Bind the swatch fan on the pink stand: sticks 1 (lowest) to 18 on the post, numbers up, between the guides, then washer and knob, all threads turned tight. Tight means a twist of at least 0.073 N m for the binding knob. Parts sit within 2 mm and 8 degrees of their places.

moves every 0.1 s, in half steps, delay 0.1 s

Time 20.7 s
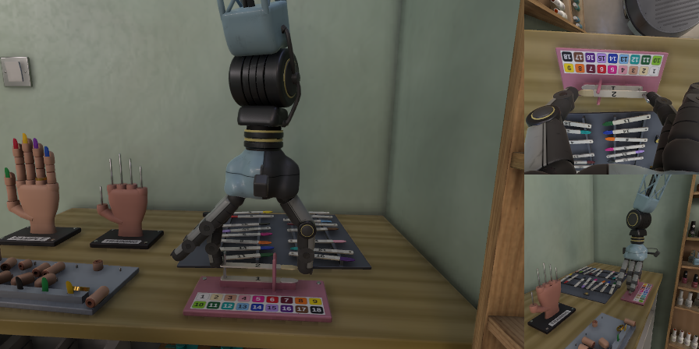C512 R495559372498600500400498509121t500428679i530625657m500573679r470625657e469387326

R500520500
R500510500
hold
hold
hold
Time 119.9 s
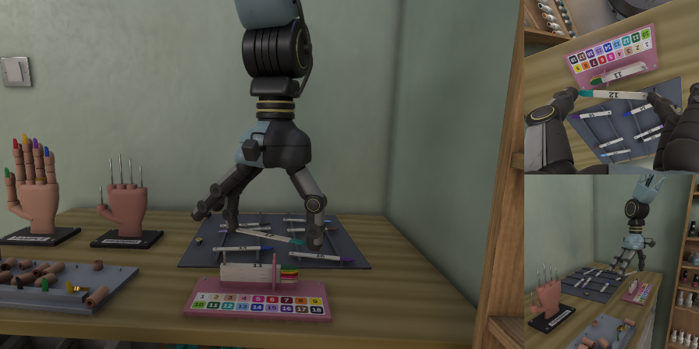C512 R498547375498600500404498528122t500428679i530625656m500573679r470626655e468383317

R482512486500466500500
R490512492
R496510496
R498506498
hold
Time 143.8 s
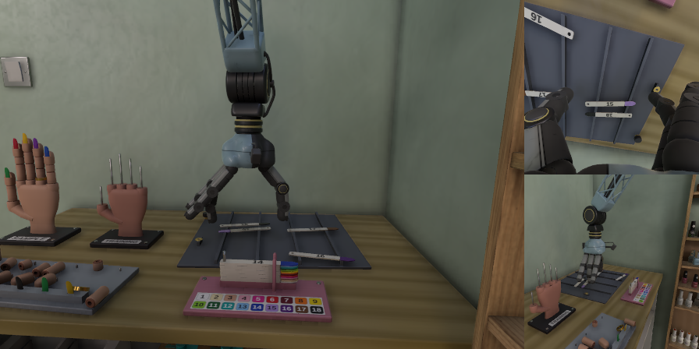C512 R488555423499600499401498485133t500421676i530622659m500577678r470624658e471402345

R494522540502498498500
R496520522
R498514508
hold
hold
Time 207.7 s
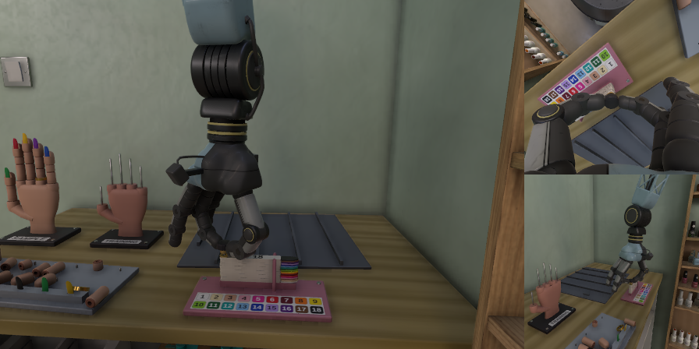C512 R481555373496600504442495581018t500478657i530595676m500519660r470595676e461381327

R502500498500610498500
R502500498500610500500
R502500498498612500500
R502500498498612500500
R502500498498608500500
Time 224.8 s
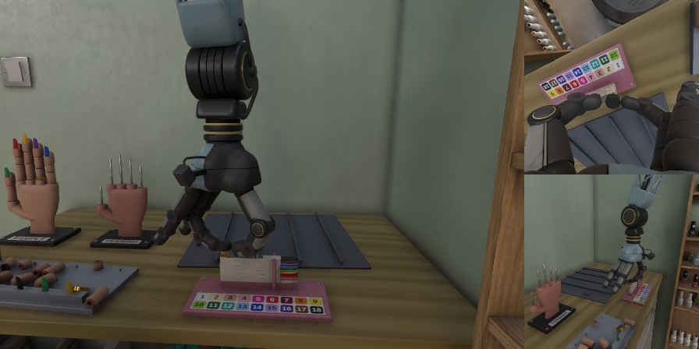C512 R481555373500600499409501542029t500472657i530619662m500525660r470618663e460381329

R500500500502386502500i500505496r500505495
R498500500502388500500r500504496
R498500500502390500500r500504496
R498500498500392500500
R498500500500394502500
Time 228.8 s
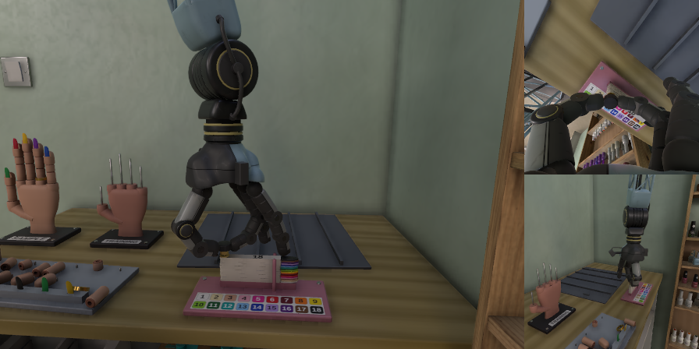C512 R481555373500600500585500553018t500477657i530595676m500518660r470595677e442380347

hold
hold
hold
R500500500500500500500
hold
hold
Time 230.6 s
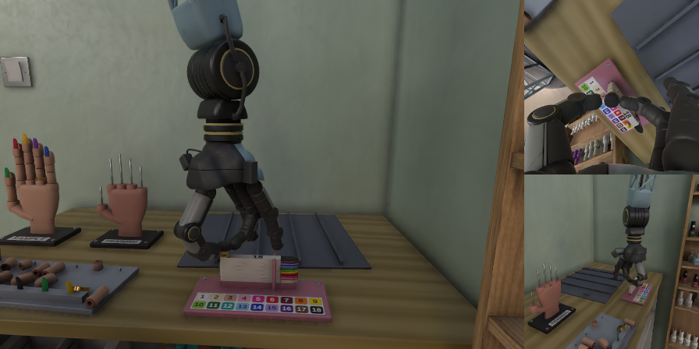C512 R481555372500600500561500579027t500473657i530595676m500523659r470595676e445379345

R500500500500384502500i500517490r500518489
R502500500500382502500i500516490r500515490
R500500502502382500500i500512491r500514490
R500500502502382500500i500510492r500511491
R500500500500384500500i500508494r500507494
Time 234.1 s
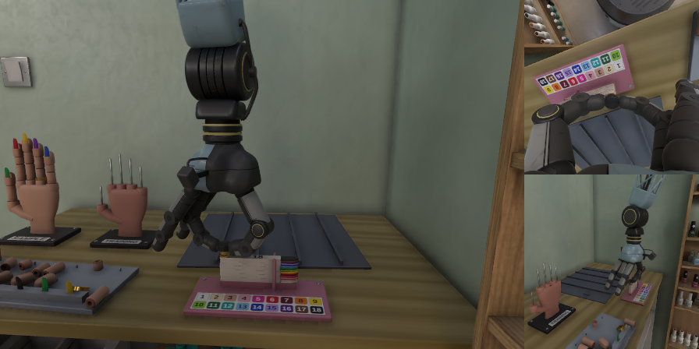C512 R481555373500600500421500561018t500478657i530608670m500520660r470609669e459381330

R504500500500612500500i500492505r500495503
R504500500500612500500i500496502r500496502
R502500498498610500500i500501499r500500499
R502500498498610500500i500499500r500498501
R502498498500612500500i500497501r500496502
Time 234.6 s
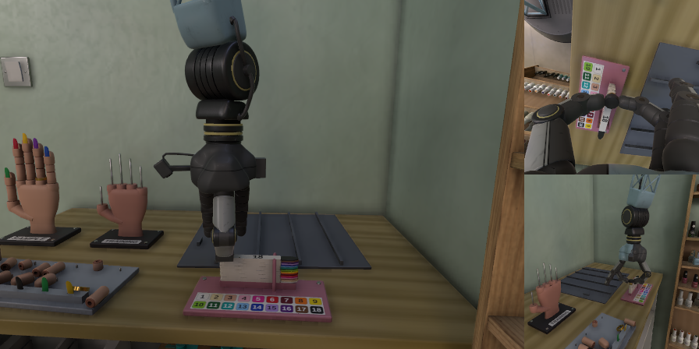C512 R481555373500600500500500600018t500478657i530603673m500519660r470604672e452380337

R504500498500612500500i500496502r500494503
R502500498498602500500i500496502r500496502
R502500498498584500500i500496502r500497501
R502500498500560500500r500497501
R502500496500538500500
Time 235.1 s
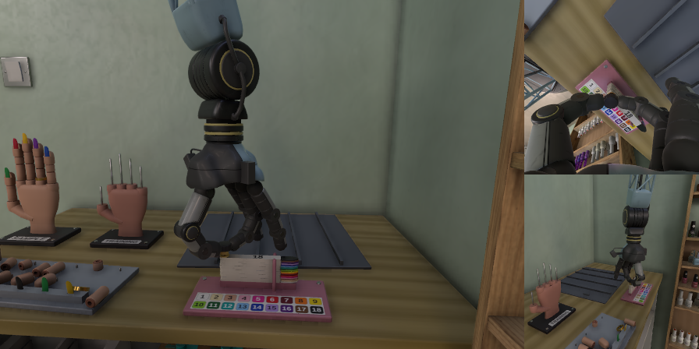C512 R481555373500600500577500564018t500477658i530597675m500518660r470597675e444380346

R502500498500518500500i500498500r500498501
R502500498500506500500
hold
hold
R500500500500500500500
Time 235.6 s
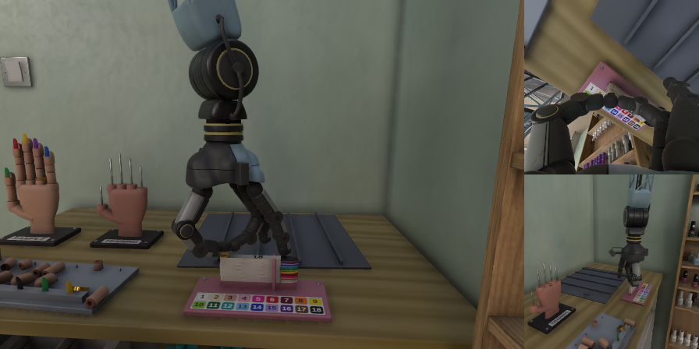C512 R481555373500600500585500553018t500477658i530595676m500518660r470595676e442380347

hold
hold
hold
R500500500500500500500
hold
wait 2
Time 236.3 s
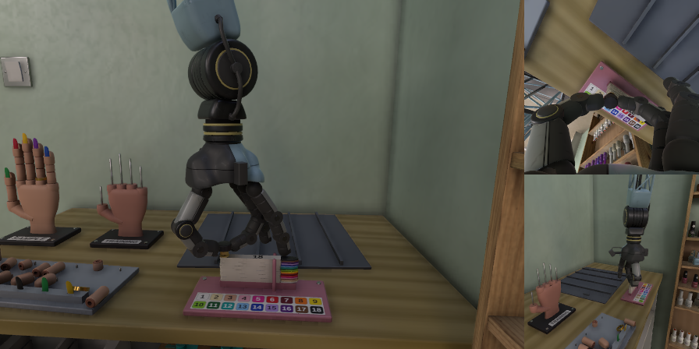C512 R481555373501600500586499551018t500477658i530595676m500518660r470595676e442380348

R500500498500496500500t500504498m500494497
R500500496500492502500t500501499m500498499
Rt500499500m500501500
R500500496500494500500
R500500496500492500500t500499500
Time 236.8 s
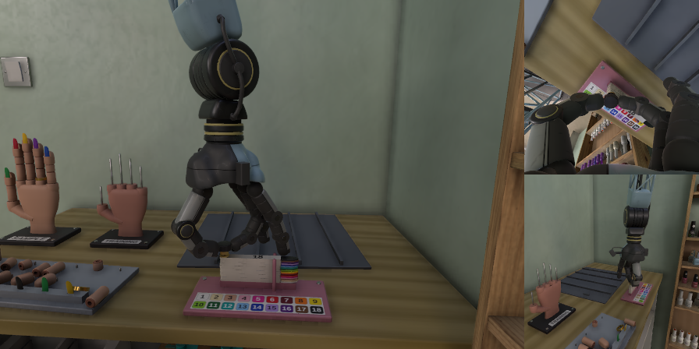C512 R481555373500600500583500555021t500476658i530595676m500520660r470595676e442380347

R500500498500484500500t500499500m500501500
R502500498500456500500t500496500i500502499m500503500r500502499
R500500500500422500500t500496500m500504499
R500500500500398502500i500505498r500505497
R500500500500386502500t500499500i500514493m500502500r500516491
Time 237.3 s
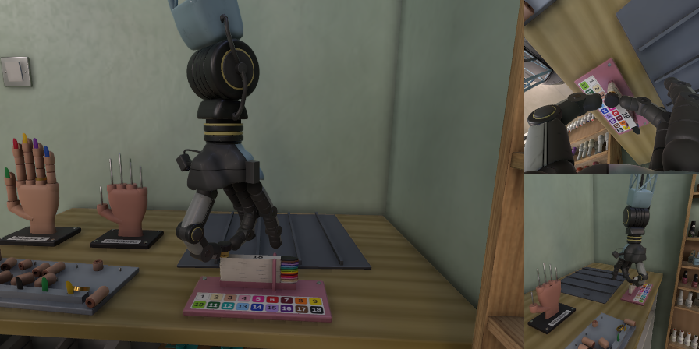C512 R481555372500600500555500584027t500473657i530596675m500523660r470596676e445379344

R500500500500382500500i500517490r500517490
R500500502500382500500i500516490r500516490
R500500502500382500500i500514490r500513490
R502500502500382502500i500510492r500510492
R500500500500384502500i500507494r500507494
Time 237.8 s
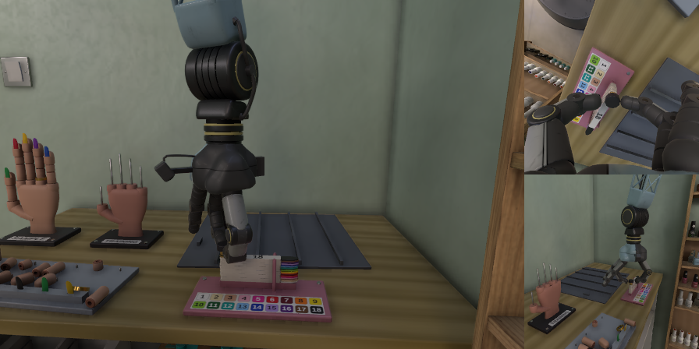C512 R481556373500600499444501583029t500472657i530620661m500525660r470620660e456380333

R500500500502384502500r500504497
R498500502502382502500
R500500500500382500500t500501500
R498500500500384500500i500501499
R498500500500388500500
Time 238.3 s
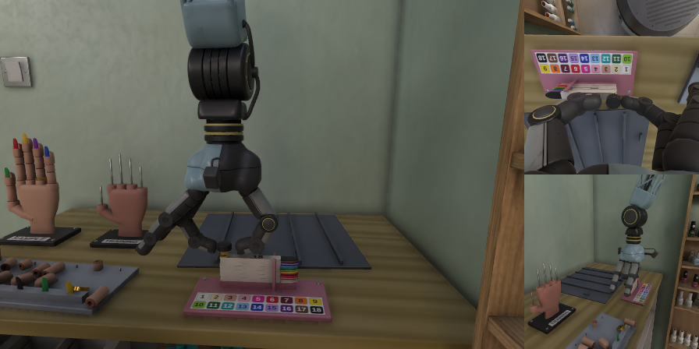C512 R481556373500600499400500491029t500473657i530624657m500525660r470624657e466383322

R500500498500390502500
R498500498500392502500
R498500500500396502500
R498500500502400500500
R498500500500408500500e536524458
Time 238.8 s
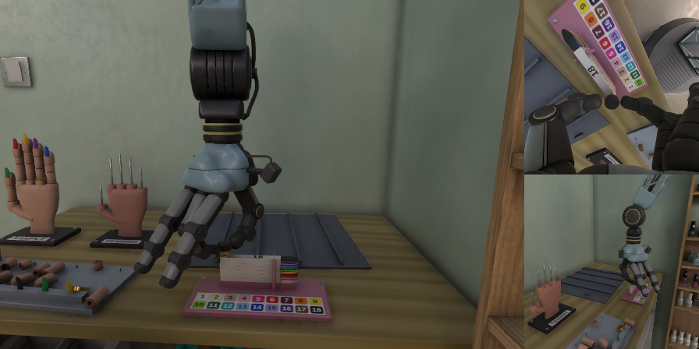C512 R480556373500600499443499418028t500473657i530624657m500525660r470624657e474387313

R498500498500422500500
R500500498500444502500
R500500500500472502500
hold
hold
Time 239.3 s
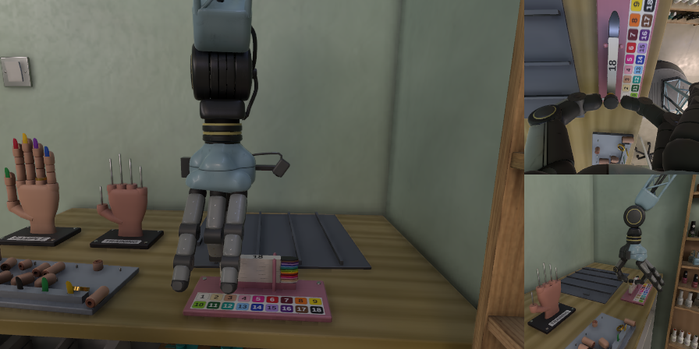C512 R480556373500600499491499400028t500473657i530624657m500525660r470624657e481392305

hold
R500500498500512500500t500502500m500497500
R500500498500526500500t500505500m500495500
R498498500500546498500m500495500
R498500502500562498500m500495500
R500500502500570500500t500498500m500495500
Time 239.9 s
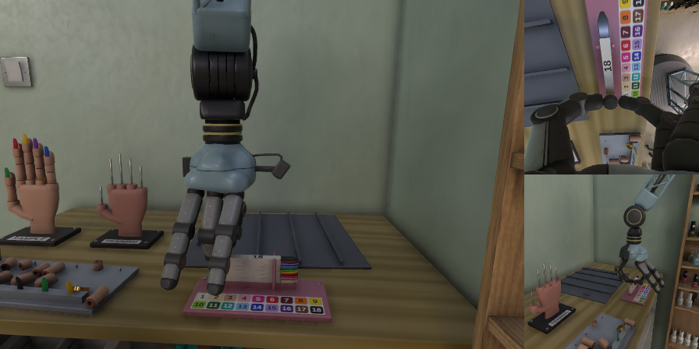C512 R480556372500600499473499404021t500476658i530624657m500521660r470624657e479391307

R500500500500570500500t500500499i500500501m500498499
R502500500500570500500t500502499i500497503m500495497r500496503
R500500502500570498500t500505498i500493506m500492496r500493506
R502500502500570498500t500505498i500493506m500491496r500492506
R502500502500570500500t500505498i500492506m500490496r500492506
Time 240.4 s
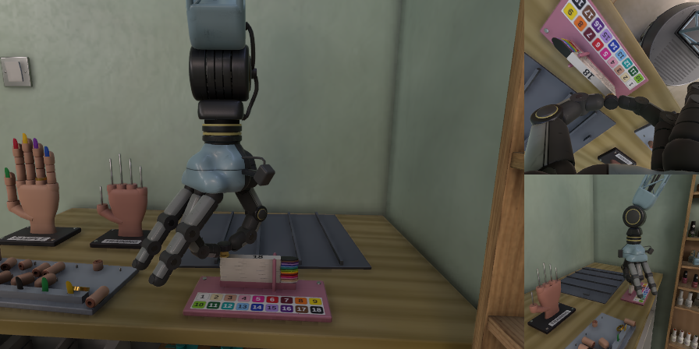C512 R480556373500600500418500443019t500477657i530620661m500519660r470620661e471385317

R502498502500570500500t500505498i500492506r500492506
R502498502500572500500i500492506r500492505
R502500502500570500500i500492505r500492505
R504500502500570500500i500492505m500489495r500492505
R504500502500570500500i500492505r500492505
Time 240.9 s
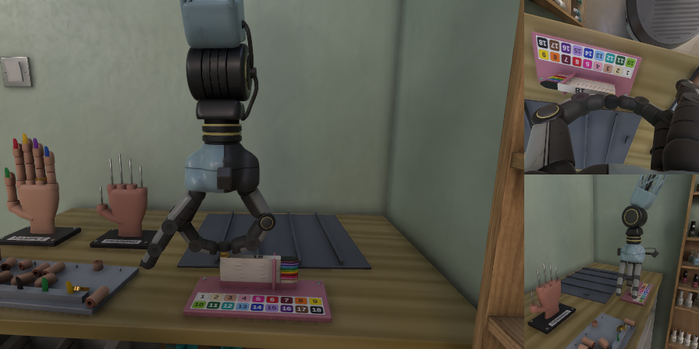C512 R480556373500600500400500498018t500478657i530610668m500519660r470608669e466383322

R504500502500570498500i500492505r500492505
R504498502500570498500i500493504r500493503
R504498502498572500500
R504500500498572500500
R504500500500570500500i500498500r500498501
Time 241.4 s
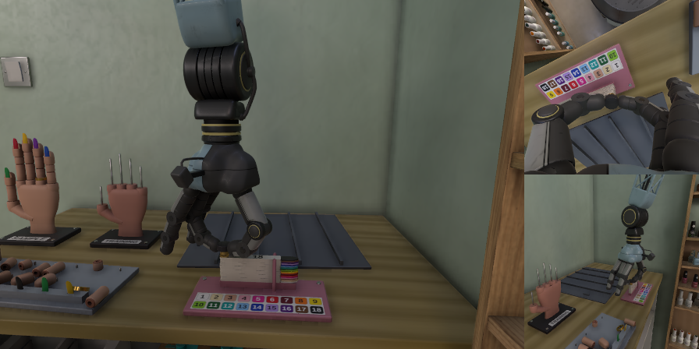C512 R480556373500600500419500558018t500478657i530599675m500519660r470597675e459381330

R504498500500570500500
R506498500500570500500i500498501
R504500500500570500500
R504500498500570500500
R506500498500570500500
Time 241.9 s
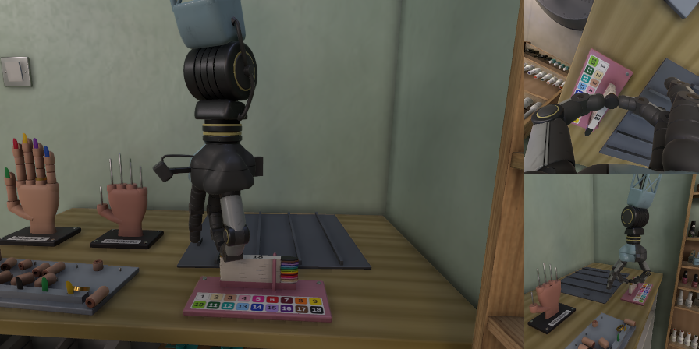C512 R481556373500600500469500595018t500478657i530596676m500519660r470595676e454380336

R504500498498572500500
R504498498498572500500
R504500498500570500500
R504500496500570500500
R504498496500570500500
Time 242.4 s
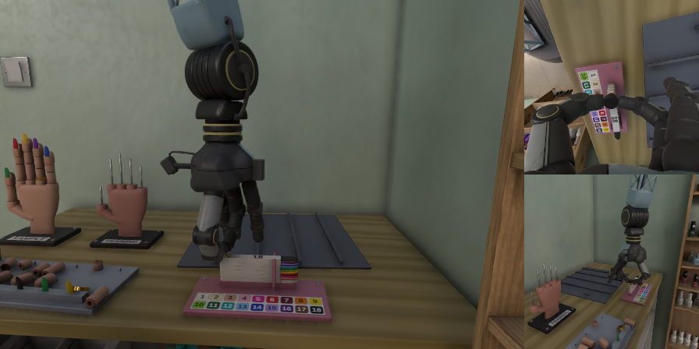C512 R481556373500600500533500595018t500477657i530596676m500519660r470595676e448380342

R504500496500570500500
R504500496500568500500
R502500496500554502500
R502500496500536502500
R502500496500518500500
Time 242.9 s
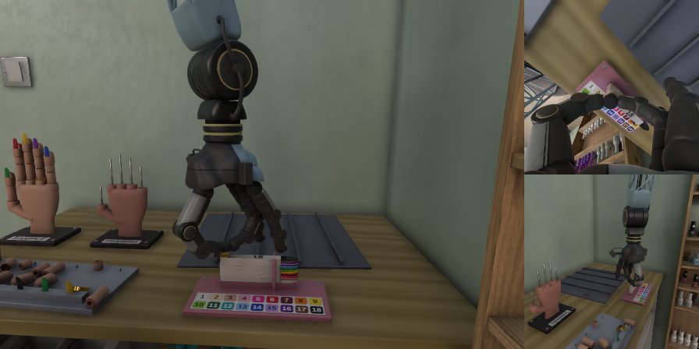C512 R481556373500600500580500560018t500477657i530596676m500518660r470595676e443380347

hold
hold
R500500500500500500500
hold
hold
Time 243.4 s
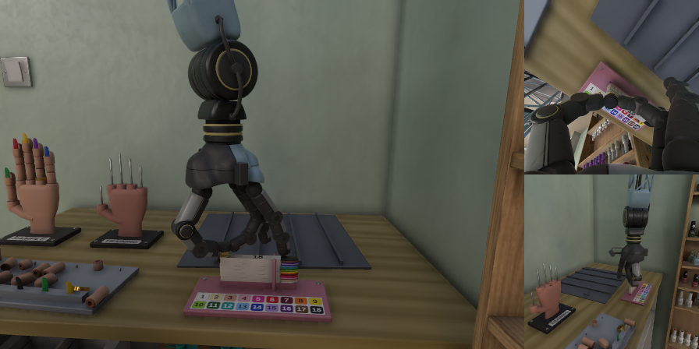C512 R481556373501600500585500553018t500477657i530596676m500518660r470595676e442380348

hold
R500500500500500500500
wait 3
Rt500505498i500499500m500491495
R500500496500496502500t500502499m500496498
R502498494500494502500t500499500i500501500m500499500
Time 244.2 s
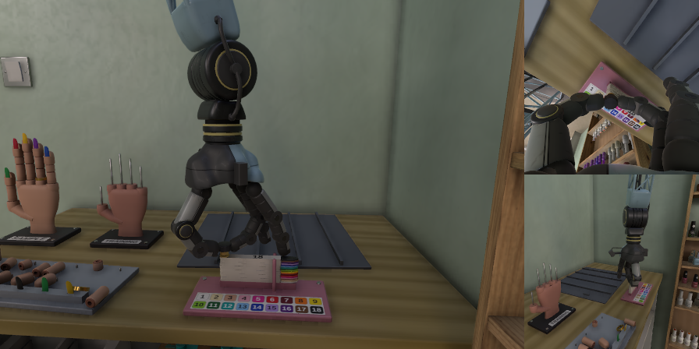C512 R481556373501600500585500553018t500477657i530595676m500518660r470595676e442380348

Ri500501500m500501500
R500500496500496500500t500499500
R500500496500492500500t500499500
R502500496500484500500t500498500m500501500
R502500498500456500500t500496500m500504499
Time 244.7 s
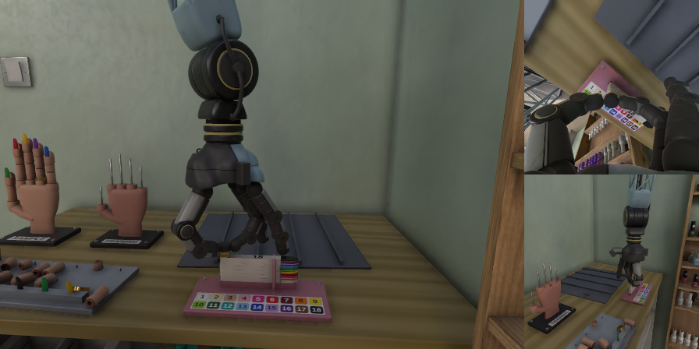C512 R481555372500600500580500560022t500475657i530596676m500521660r470595676e443380346

R500500500500424500500
R500500500500398502500t500498500
R500500500500386502500i500514492m500502500r500515492
R500500500502382500500i500521487r500517491
R500500502502382500500t500501501i500520487r500519488
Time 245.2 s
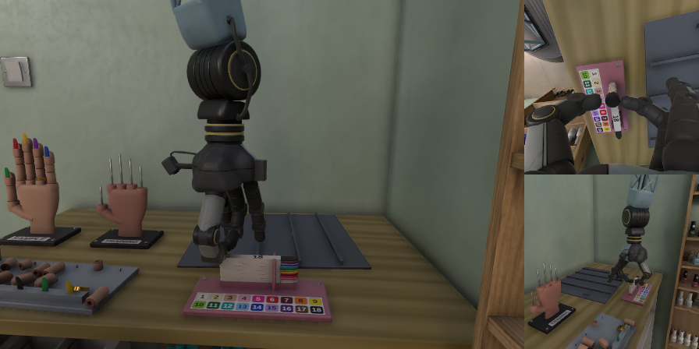C512 R481556372500600500505500600029t500472657i530607670m500525660r470606671e451380339

R500500502500382500500i500514489r500516489
R500500502500382502500i500509492r500512490
R500500502500382502500i500506495r500508494
R500500500500384500500i500504497
R500500500500384500500r500502498
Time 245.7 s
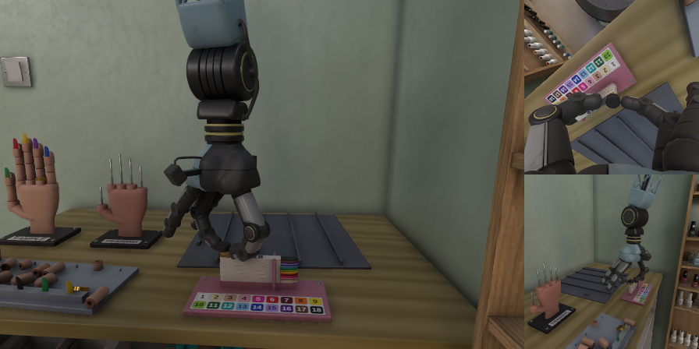C512 R481556373500600499421500561028t500473658i530623658m500525660r470623658e458381331

R498500500500382502500
R500500500500384502500
R500500500502388502500
R498500500502390500500
R498500498500392500500
